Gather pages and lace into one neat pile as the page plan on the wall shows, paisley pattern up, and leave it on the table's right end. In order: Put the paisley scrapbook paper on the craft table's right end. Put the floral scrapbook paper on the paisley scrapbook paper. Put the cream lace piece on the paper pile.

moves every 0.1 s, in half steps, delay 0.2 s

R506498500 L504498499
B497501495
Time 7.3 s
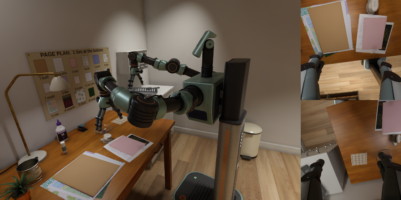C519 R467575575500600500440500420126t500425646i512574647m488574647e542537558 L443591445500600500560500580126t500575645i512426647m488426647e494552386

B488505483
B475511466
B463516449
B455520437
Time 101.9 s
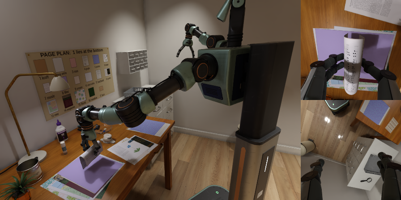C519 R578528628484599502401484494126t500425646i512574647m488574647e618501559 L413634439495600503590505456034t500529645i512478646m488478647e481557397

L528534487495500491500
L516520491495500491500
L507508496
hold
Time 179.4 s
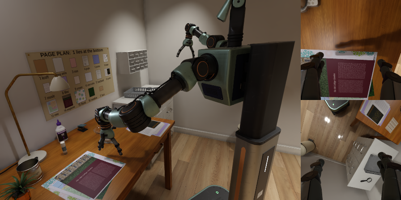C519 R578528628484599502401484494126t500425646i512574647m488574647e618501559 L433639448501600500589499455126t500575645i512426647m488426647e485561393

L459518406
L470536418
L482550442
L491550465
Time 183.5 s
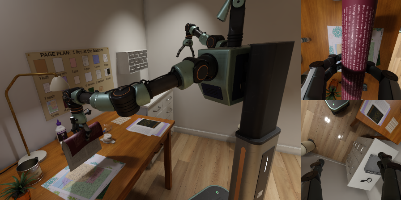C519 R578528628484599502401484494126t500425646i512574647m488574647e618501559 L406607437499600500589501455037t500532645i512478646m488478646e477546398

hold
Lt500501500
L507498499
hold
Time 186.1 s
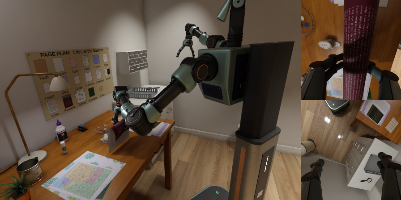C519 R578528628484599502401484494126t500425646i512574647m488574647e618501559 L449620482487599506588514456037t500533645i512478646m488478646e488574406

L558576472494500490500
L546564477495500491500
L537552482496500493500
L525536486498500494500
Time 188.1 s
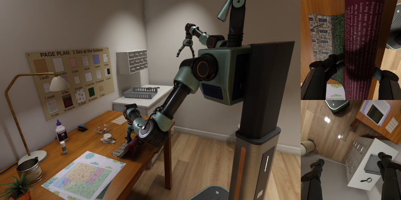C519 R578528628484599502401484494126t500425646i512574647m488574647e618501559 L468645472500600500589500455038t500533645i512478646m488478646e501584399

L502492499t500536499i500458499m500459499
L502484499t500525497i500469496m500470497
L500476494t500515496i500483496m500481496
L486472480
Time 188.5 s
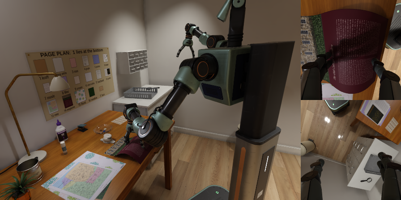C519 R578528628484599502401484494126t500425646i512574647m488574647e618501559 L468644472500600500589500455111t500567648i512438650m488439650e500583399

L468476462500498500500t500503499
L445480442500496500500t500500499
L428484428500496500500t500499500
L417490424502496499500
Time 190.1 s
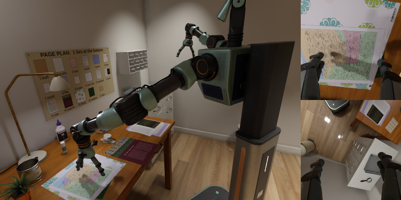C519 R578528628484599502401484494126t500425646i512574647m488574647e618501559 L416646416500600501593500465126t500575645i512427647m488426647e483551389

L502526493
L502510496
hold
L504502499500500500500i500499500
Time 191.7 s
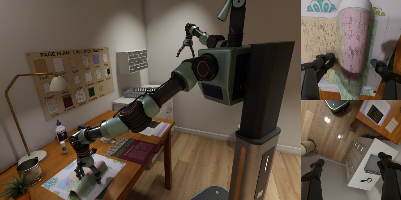C519 R578528628484599502401484494126t500425646i512574647m488574647e618501559 L415653413499600500594501465088t500556645i512451646m488451646e485561393

L506488498t500491500i500512500m500512500
L504480499t500491500i500511500m500511500
L503472500t500491500i500505500m500505500
L503468500t500491500i500504500m500504500
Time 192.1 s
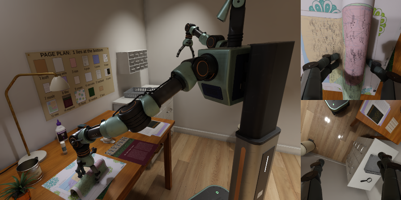C519 R578528628484599502401484494126t500425646i512574647m488574647e618501559 L416652413500600500594500465063t500546646i512465647m488465647e485560392

L495462507t500488500
L489452515t500498499i500504499m500504499
L480434522t500499499i500506499m500506499
L475420526t500499499i500506499m500507499
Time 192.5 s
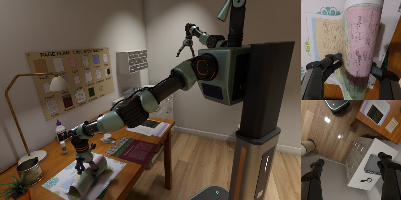C519 R578528628484599502401484494126t500425646i512574647m488574647e618501559 L415645414500600500594500465047t500534646i512470647m488470647e484554390

L471412530t500498500
L473412530i500503500
L475418526t500498500m500502500
L478424524i500502500
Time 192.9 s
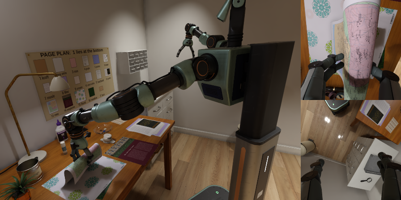C519 R578528628484599502401484494126t500425646i512574647m488574647e618501559 L409630420500600500594500465040t500533645i512476646m488477646e480547392

L483438520
L487452516
L493466511
L498478507
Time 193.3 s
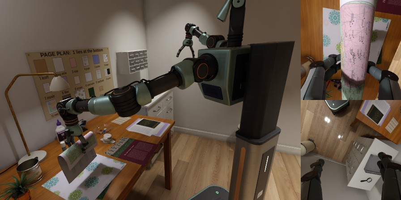C519 R578528628484599502401484494126t500425646i512574647m488574647e618501559 L404616425500600500594500465037t500532645i512478646m488478646e478545395

Lt500501500
L503494500
hold
Li500500501
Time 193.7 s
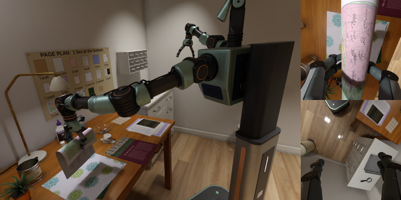C519 R578528628484599502401484494126t500425646i512574647m488574647e618501559 L402612426500600500594500465037t500532645i512478646m488478646e477546398

hold
hold
L506498498
L509498498
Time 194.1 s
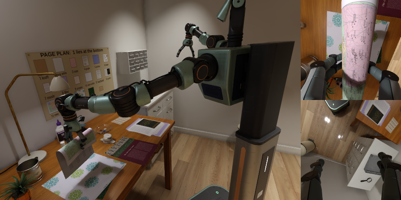C519 R578528628484599502401484494126t500425646i512574647m488574647e618501559 L402612426500600500594500465038t500533645i512478647m488478646e477547398

hold
hold
hold
hold
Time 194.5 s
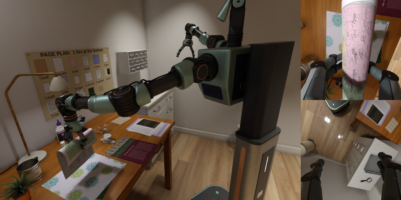C519 R578528628484599502401484494126t500425646i512574647m488574647e618501559 L403613426500600500594500465038t500533645i512478647m488478646e477546397

hold
L512496511
L522496529
L534498552501502502500
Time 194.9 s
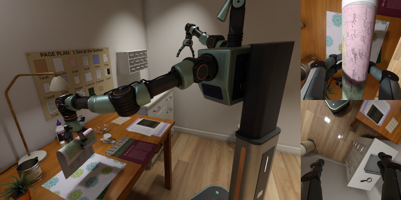C519 R578528628484599502401484494126t500425646i512574647m488574647e618501559 L403613426500600500594500465038t500533645i512478647m488478646e477546397

L544498573503502503500
L553498587503502503500
L556498594501502504500
L558500595503502503500
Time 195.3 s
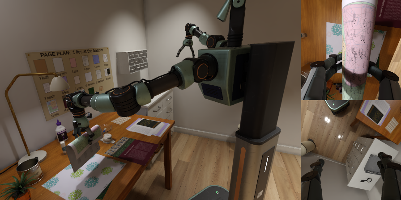C519 R578528628484599502401484494126t500425646i512574647m488574647e619501559 L409613439498600500593502464038t500533645i512478647m488478646e477545396

L557500598504502505500
L555500595
L556498594503502503500
L556498597503502503500
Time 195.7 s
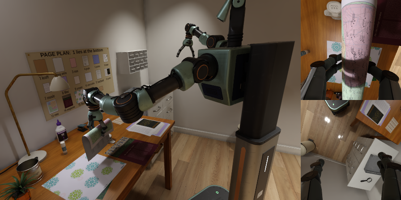C519 R578528628484599502401484494126t500425646i512574647m488574647e618501559 L420613459495600502593505462038t500533645i512478647m488478646e479554399

L555500595501502504500
L557500598501502504500
L556500594501504504500
L556500597503504503500
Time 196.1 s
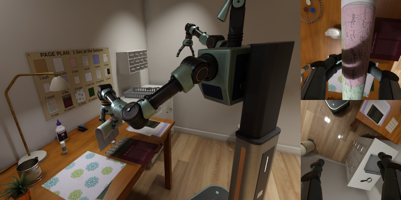C519 R578528628484599502401484494126t500425646i512574647m488574647e618501559 L431614479493600503592507461038t500533645i512478647m488478646e482569413

L555500595503502503500
L555500595502502506500
L556500597
L556500597501502504500
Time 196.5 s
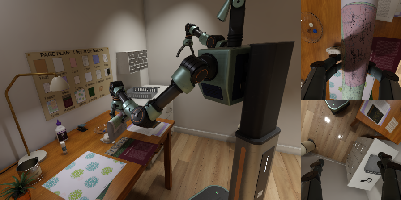C519 R578528628484599502401484494126t500425646i512574647m488574647e618501559 L442614499491599505591510460038t500533645i512478647m488478646e489581432

L556500597501502504500
L555500595502502506500
L555500595
L555500595503502503500
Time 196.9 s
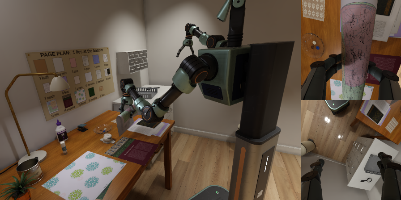C519 R578528628484599502401484494126t500425646i512574647m488574647e618501559 L453614520488599505590513459038t500533645i512478647m488478646e501586453

L553500594503504503500
L556500597502504506500
L557504591
L567522566500502500500
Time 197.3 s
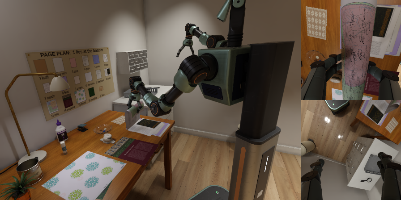C519 R578528628484599502401484494126t500425646i512574647m488574647e618501559 L464615540486599507589516457038t500533645i512478647m488478646e512585470

L573544533498502494500
L573564496497500490500
L569572476495500488500
L564578467495500488500
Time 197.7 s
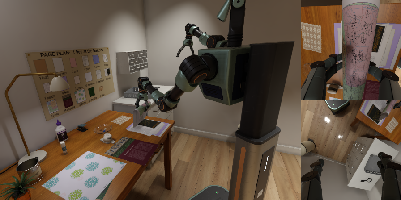C519 R578528628484599502401484494126t500425646i512574647m488574647e618501559 L478621552487599506588514456038t500533645i512478647m488478646e522582480

L555574469495500488500
L546564474495500488500
L536552480497500490500
L525536486496500493500
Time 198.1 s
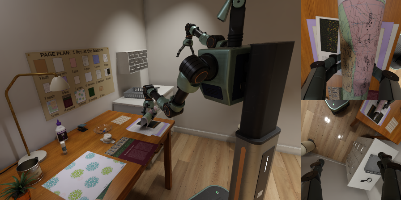C519 R578528628484599502401484494126t500425646i512574647m488574647e618501559 L491637546495600502589505455038t500533645i512478647m488478646e530589475

L515524490
L506510495499500498500
hold
hold
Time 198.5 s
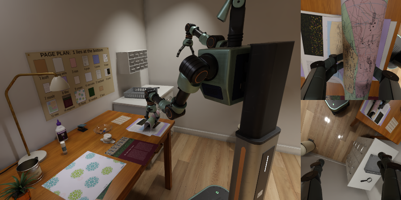C519 R578528628484599502401484494126t500425646i512574647m488574647e618501559 L495644543499600500589501455038t500533645i512478647m488478646e533591473

hold
hold
hold
L497498497
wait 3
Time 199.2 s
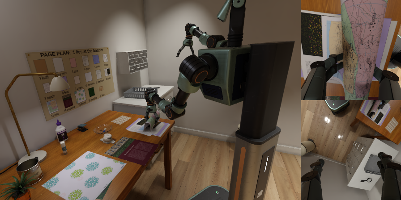C519 R578528628484599502401484494126t500425646i512574647m488574647e618501559 L495645543500600500590500455038t500533645i512478647m488478646e533592473

L500496497t500503502i500497501m500497502
Lt500517504i500479504m500479505
L500494497t500531503i500458502m500463503
L500492497t500535499i500455498m500459499
L500482497i500468495m500469496
L499474496t500514496i500484496m500481496
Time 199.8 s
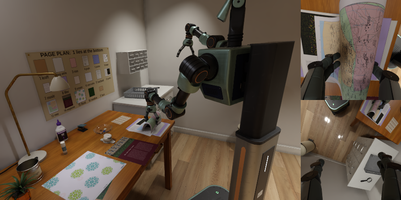C519 R578528628484599502401484494126t500425646i512574647m488574647e618501559 L495644543500600500589500455073t500549649i512458651m488459651e533592473

L493474477t500507498
L487480451
L478486422t500501500
L471486404502498499500t500499500
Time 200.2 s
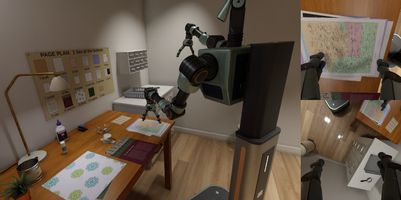C519 R578528628484599502401484494126t500425646i512574647m488574647e618501559 L494640542499600500589500455126t500575646i512427647m488427647e532592472

L466494389
L465498385
L465502385
L467502387497498500500
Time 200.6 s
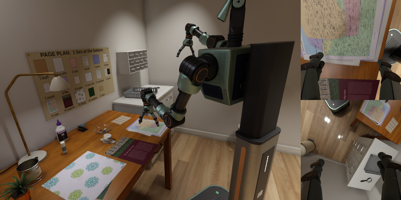C519 R578528628484599502401484494126t500425646i512574647m488574647e618501559 L489638523500600501590501456126t500575645i512426646m488426647e529599456

L467504384
L464506384500498500500
L465506388
L468510391
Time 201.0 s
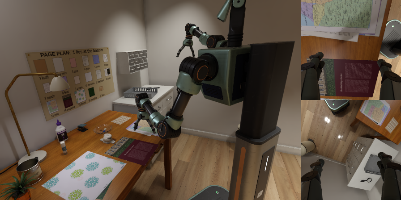C519 R578528628484599502401484494126t500425646i512574647m488574647e618501559 L481639500500600500590500457126t500575645i512426646m488426647e518601432

L472526406
L479542423
L487552448
L493550470
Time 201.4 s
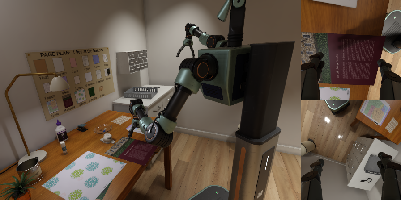C519 R578528627484599502401484494126t500425646i512574647m488574647e618501559 L475642478499600500590501457126t500575645i512426646m488426647e506590404

L497538484
L501526492
hold
L502502499
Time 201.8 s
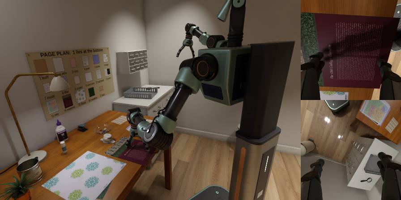C519 R578528628484599502401484494126t500425646i512574647m488574647e618501559 L472652470500600500590500457126t500575645i512426646m488426647e506587398

hold
L502502499500498500500
hold
hold
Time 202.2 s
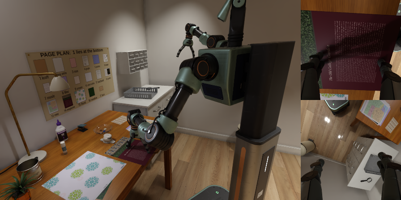C519 R578528628484599502401484494126t500425646i512574647m488574647e618501559 L472653470500600500590500457126t500575645i512426646m488426647e507587398

L500500497t500495500i500505500m500504500
Lt500487500i500512500m500512500
Li500513500m500512500
Lt500488500i500512500m500512500
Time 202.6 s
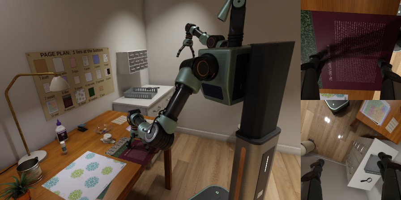C519 R578528628484599502401484494126t500425646i512574647m488574647e618501559 L472653470500600500591500458126t500573645i512428646m488428646e506587398

Lt500491500i500512500m500512500
L500500497t500492500i500513500m500513500
Lt500493500i500513500m500513500
L502498499t500494500i500513500m500513500
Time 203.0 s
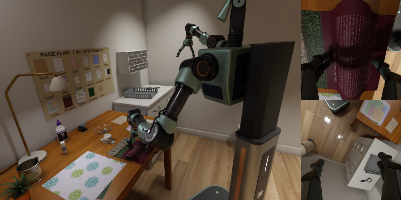C519 R578528628484599502401484494126t500425646i512574647m488574647e618501559 L472653470500600500591500458101t500560645i512443646m488442646e506587398

L503496500t500493501i500513501m500513501
L502492499t500492501i500513501m500513501
L502486499t500491500i500512500m500512500
L503482497t500491500i500512500m500512500
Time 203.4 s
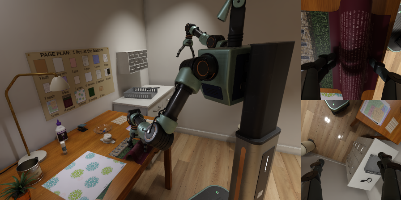C519 R578528628484599502401484494126t500425646i512574647m488574647e618501559 L472653470500600500591500458078t500553645i512458647m488457647e506587398

L503476497t500491500i500505500m500505500
L502472499t500491500i500505500m500505500
L503460503t500488500
L506448508t500499500i500501500m500502500
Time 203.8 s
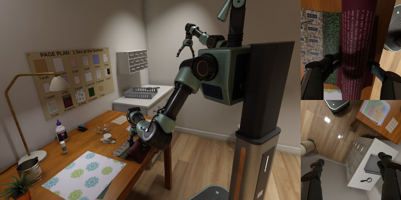C519 R578528628484599502401484494126t500425646i512574647m488574647e618501559 L472649470500600500591500458057t500542646i512469647m488468647e504585397

L506428510t500498499i500505499m500505499
L509412513t500498499i500506499m500505499
L510402515
L512402514m500503500
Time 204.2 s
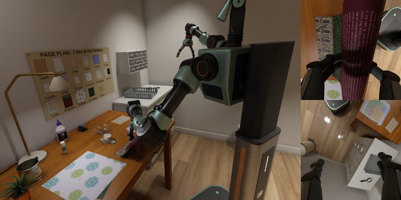C519 R578528628484599502401484494126t500425646i512574647m488574647e618501559 L473637472500600500591500458047t500537645i512472646m488472646e499580396

L510408512t500498500i500502500m500503500
L509416511i500502500
L506432508t500498500m500502500
L505448506i500502500
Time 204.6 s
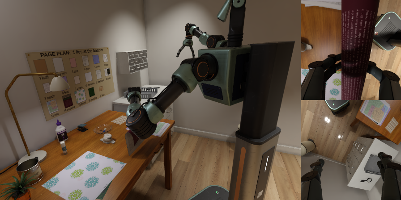C519 R578528628484599502401484494126t500425646i512574647m488574647e618501559 L475618475500600500591501458040t500534645i512476646m488476646e490571397

L505464503
L504474502
hold
L502494499
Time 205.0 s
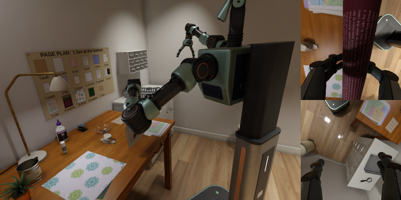C519 R578528628484599502401484494126t500425646i512574647m488574647e618501559 L476608477500600500591500458037t500532645i512478646m488477646e485566399

hold
hold
Lt500500501i500499501
hold
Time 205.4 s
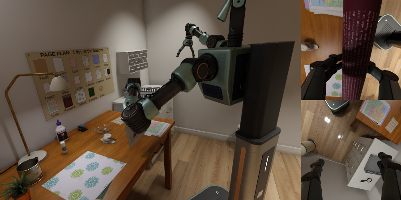C519 R578528628484599502401484494126t500425646i512574647m488574647e618501559 L476607477500600500591500458037t500532645i512478646m488478646e485566399

L503498497
Li500501500
hold
L503498497
